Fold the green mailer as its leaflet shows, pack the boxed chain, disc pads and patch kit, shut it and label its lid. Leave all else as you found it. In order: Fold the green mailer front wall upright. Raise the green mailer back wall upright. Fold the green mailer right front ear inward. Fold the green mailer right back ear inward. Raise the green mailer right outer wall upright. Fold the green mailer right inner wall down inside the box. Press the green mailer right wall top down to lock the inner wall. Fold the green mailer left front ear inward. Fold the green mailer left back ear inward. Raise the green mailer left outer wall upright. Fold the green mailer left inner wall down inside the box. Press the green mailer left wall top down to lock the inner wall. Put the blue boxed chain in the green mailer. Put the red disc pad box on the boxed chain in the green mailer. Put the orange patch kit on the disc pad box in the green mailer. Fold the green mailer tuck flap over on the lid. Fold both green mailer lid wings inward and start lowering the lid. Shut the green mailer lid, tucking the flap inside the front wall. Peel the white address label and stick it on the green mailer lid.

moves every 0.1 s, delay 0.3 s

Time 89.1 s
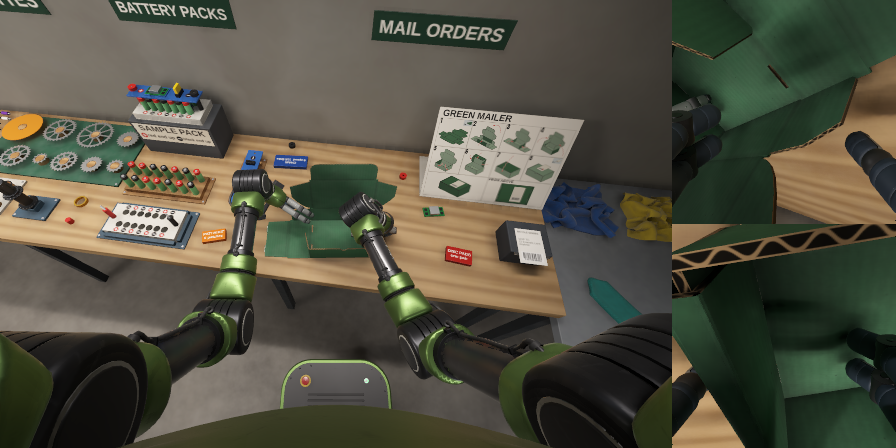C560 R531719362495597526400494503085t500448645i512550646m488551647e548656269 L474706373561579501443543570086t500552645i512449646m488449646e448654275 E500560

L537499468t500499500
L544499486t500498500
R499512498 L545500502
L538501516t500497500
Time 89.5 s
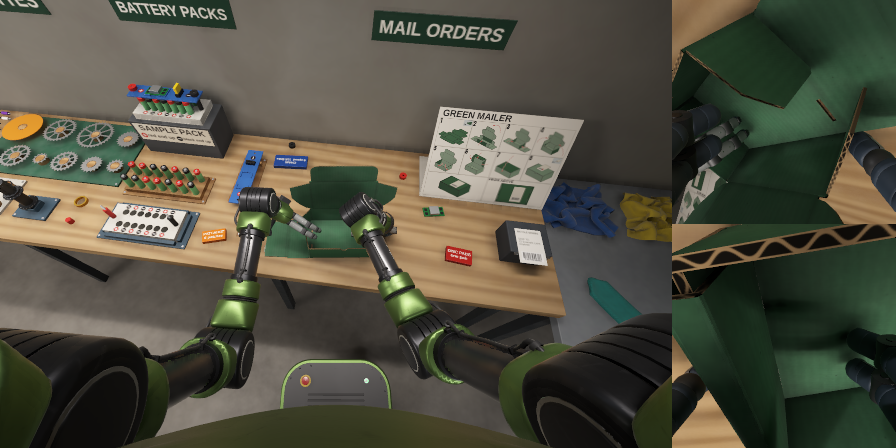C560 R531719363495596526400494503085t500448645i512550646m488551647e549656269 L481706360561579502442543570087t500553645i512449646m488449646e450658262 E500560

L529502521t500497501
L512501512
L496500499
L479499487500501500500
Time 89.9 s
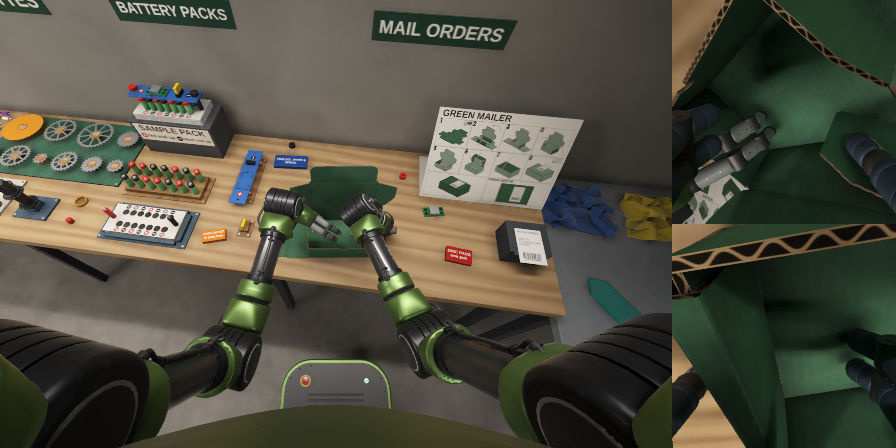C560 R531719363495597526400495503085t500448646i512551646m488551647e548656270 L496706361561579501442543569085t500552645i512449646m488449646e452658263 E500560

L466499483501502500500
L456499490500500499500t500501500
Rt500501500 L450499497498494498500
L445495496491477493500t500501499
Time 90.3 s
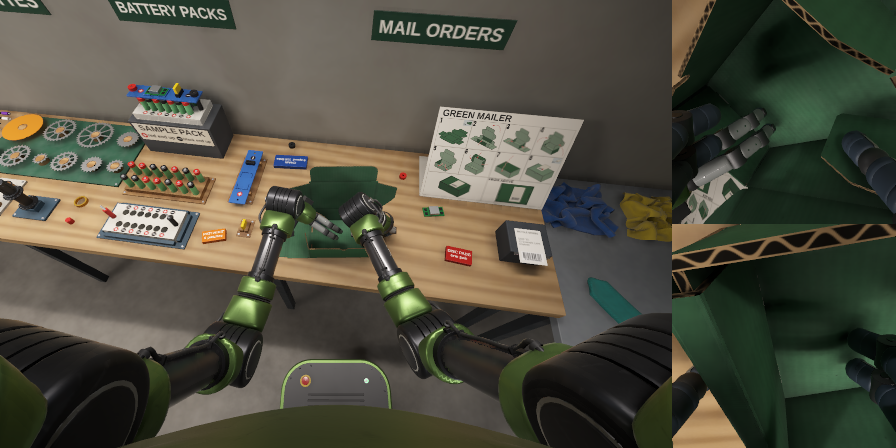C560 R531719363495597526400495503085t500448646i512551646m488551647e548656269 L494706360561579501443543570083t500550646i512449646m488449646e453658264 E500560

L440492490485459489500
L435496487485450486500
L434503489489450488500t500501500
L441509493493458491500
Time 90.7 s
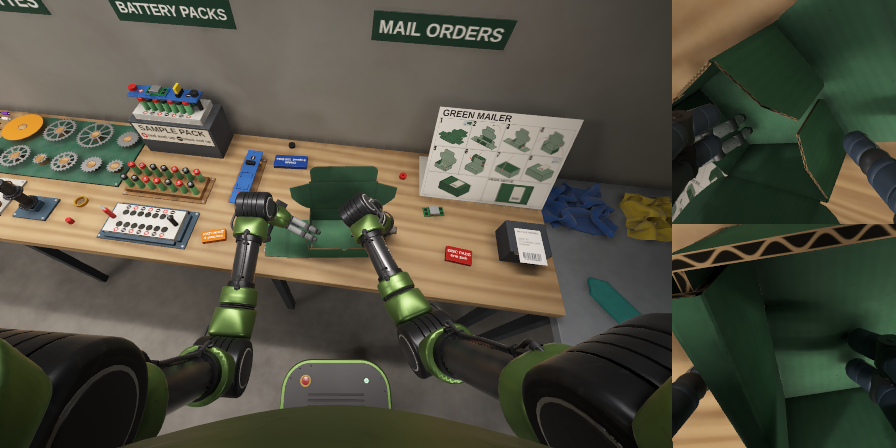C560 R531719362495597526400495503085t500448645i512551646m488551647e548656269 L476705357565576507435550558084t500551646i512449646m488449646e449659258 E500560

Ri500508502 L452511496496468494500
L471508499498481497500
L487504500499491499500
hold
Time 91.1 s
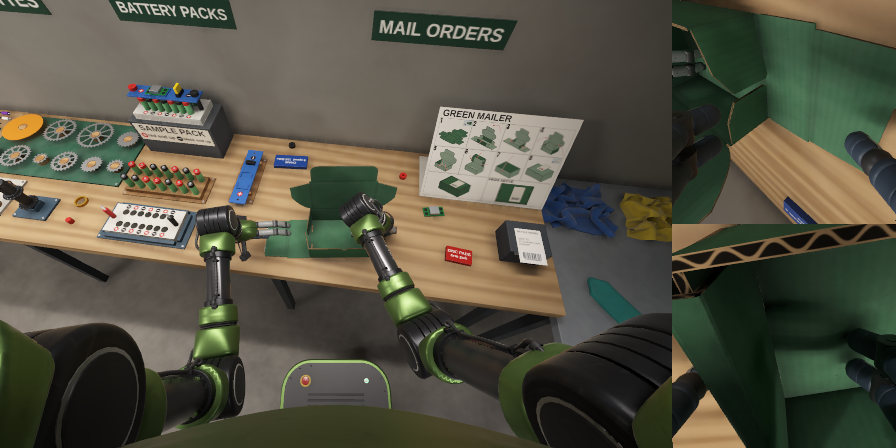C560 R531719363495597526400495503085t500448645i512551646m488551647e548656270 L454705354563569535425565508085t500552645i512449646m488449646e447660249 E500560

Rt500499500i500509501
hold
hold
Ri500509501
